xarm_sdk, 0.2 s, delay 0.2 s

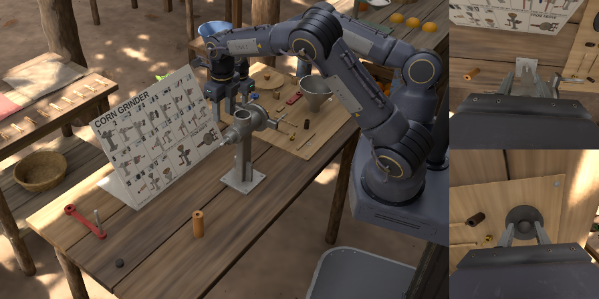R 654 -233 836, 0 0 -100, 97 -26 0, 42. L 568 107 1042, 0 0 -100, -25 -97 0, 43. Base. Camera 94 1148 1856, 32 -70 -64, -91 -41 -1
right.set_servo_cartesian([653.8, -232.6, 836.0, -179.8, 0.1, 74.8])
right.set_gripper_position(328)
left.set_servo_cartesian([567.6, 107.3, 1042.1, 179.9, -0.1, -14.2])
left.set_gripper_position(336)
base.move(0.0, 0.0, 0.0)

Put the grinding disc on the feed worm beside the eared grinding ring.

right.set_servo_cartesian([653.6, -232.9, 832.8, -179.9, 0.1, 74.8])
right.set_gripper_position(19)
left.set_servo_cartesian([567.6, 107.3, 1042.2, 179.9, -0.1, -14.2])
